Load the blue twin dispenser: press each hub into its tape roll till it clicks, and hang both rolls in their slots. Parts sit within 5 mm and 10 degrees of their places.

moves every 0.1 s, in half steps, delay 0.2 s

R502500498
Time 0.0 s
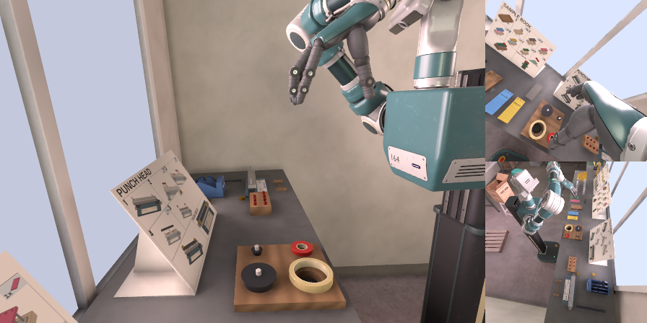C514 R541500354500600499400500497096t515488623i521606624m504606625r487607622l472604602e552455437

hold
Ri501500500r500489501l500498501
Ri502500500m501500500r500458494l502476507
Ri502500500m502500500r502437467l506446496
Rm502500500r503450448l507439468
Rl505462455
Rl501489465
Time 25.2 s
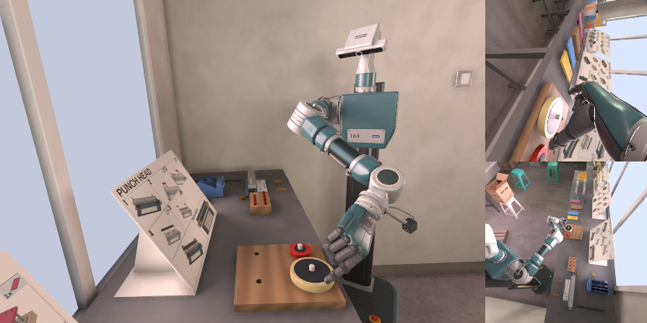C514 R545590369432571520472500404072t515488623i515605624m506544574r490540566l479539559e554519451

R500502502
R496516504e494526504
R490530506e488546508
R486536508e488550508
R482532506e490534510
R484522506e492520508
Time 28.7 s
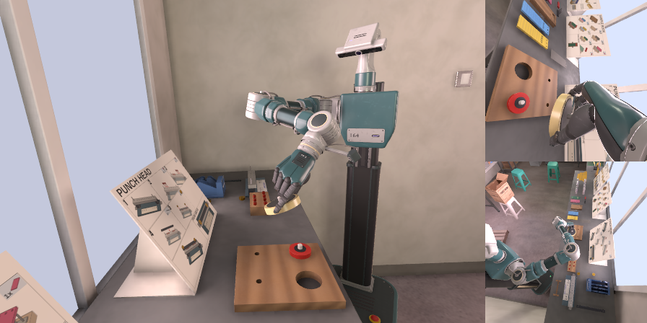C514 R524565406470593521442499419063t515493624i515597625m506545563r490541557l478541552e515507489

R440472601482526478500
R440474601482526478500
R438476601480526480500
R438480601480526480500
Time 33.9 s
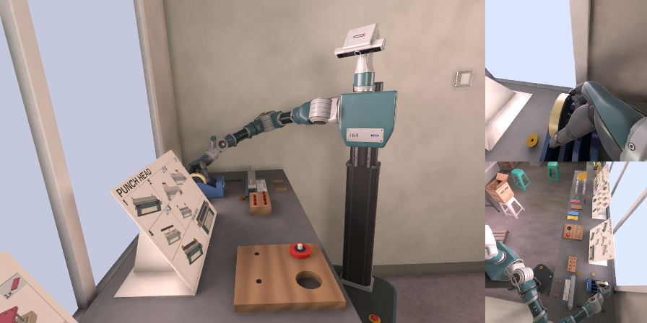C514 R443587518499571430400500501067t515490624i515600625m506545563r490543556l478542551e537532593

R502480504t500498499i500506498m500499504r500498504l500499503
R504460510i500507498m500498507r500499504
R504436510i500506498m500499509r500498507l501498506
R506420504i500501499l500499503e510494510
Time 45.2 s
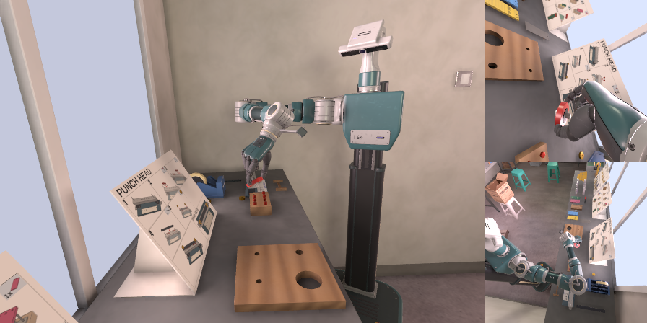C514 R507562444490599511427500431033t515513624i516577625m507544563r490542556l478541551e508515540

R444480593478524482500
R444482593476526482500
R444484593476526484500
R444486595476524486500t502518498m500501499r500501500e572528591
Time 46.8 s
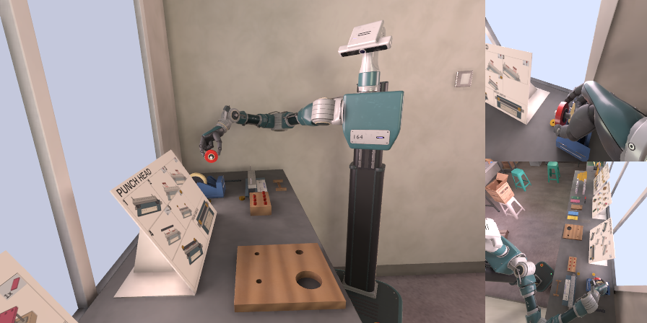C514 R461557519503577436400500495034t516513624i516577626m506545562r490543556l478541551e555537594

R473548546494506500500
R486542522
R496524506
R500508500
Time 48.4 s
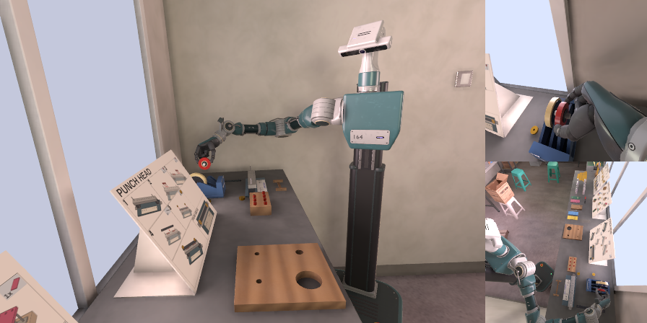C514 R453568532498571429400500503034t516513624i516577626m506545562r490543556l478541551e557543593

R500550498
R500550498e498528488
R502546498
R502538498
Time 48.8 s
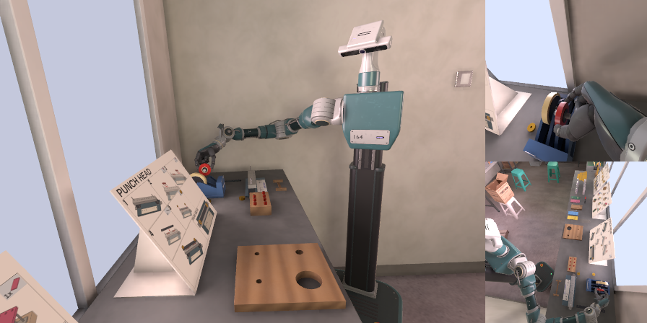C514 R452578532499570429400500502034t516513624i516577626m506545562r490543556l478541551e557547591

R502530498
R502522498
R502518498
R502510498
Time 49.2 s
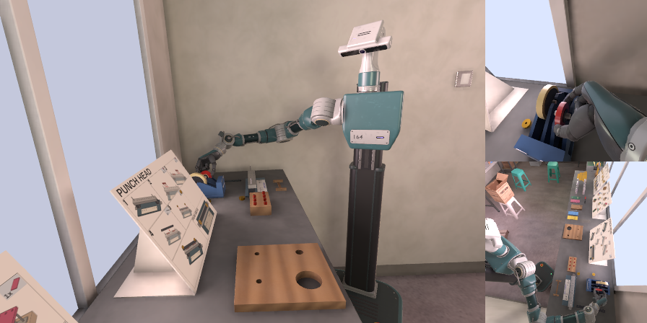C514 R452586532499570429400500502034t516513624i516577626m506545562r490543556l478541551e557550590

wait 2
Rt500509499i500491499
R502496498t499500500i500499500
Rt500499500i500501500
Rt500499500i500501500
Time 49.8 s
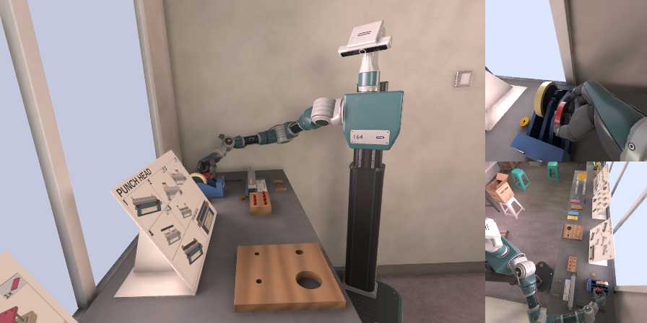C514 R452588532499570429400500502034t516512624i515578626m506545562r490543556l478541551e557550590

Rt501498500i501502500
R502496500t500497500i500503500
R502484504t500493500i500509500m500499504r500499502l500499502
R502468508t500491500i500511500m500498507r500498506l501498505
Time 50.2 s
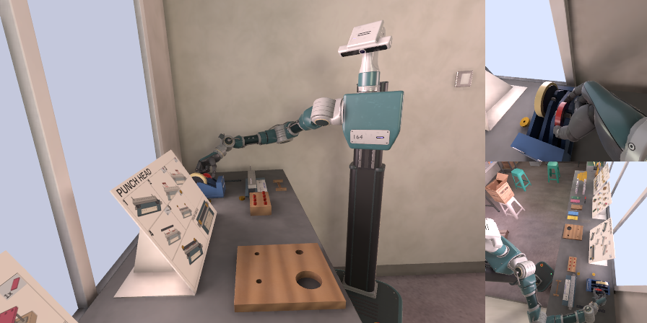C514 R452587532499570429400500502038t516510625i516580626m506545562r490543556l478541551e557550590

R508450508500498500500t500494500i500509500m500498507r500499505
R514436506m500499507e506484510
R520426502t499500500m500500505r500500502l500500502e510482512
R524424500r500500502e514478514
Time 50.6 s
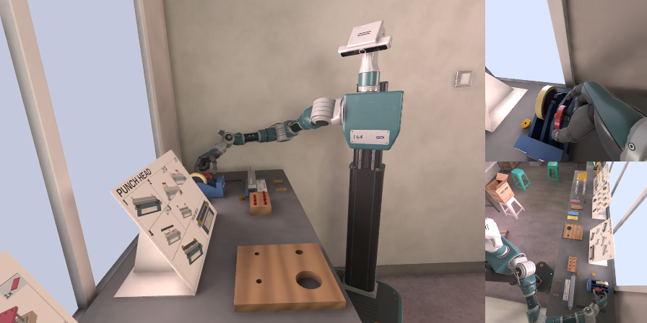C514 R453580534499570429400500501051t516502625i515591626m506543570r490541561l479539556e558547592

R524424498r500500502l500500502e510476512
R524428498500500500500r500500502e508480510
R520442496l500500502
R514458496r500500502
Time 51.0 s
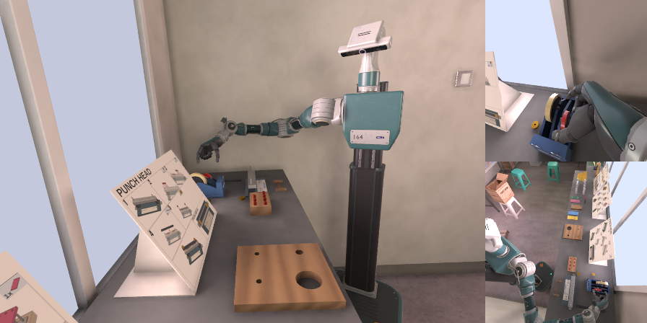C514 R458564534499570429400500502051t515502625i515592626m506543574r490541564l478539558e561542595

R508478498r500499501
Rr500499501l501500500
hold
hold
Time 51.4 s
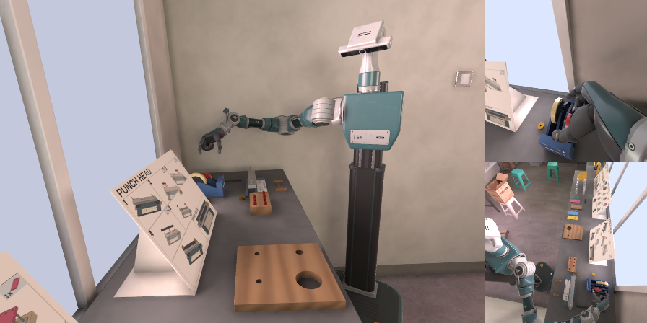C514 R460557534499570429400500502051t515502625i515592626m506543574r490541566l478539560e562540596

hold
hold
hold
hold
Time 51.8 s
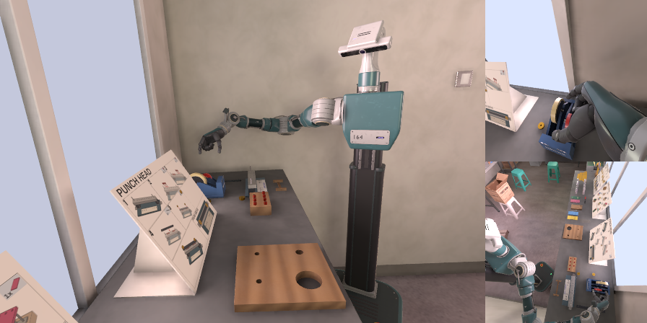C514 R460557534499570429400500501051t515502625i515592626m506543574r490540566l479539559e562540596

hold
hold
hold
hold
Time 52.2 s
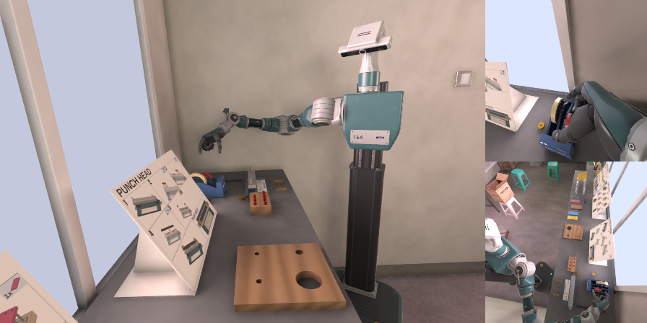C514 R460557534499570429400500501051t515502625i515592626m506543574r490540566l479539559e562540596

done
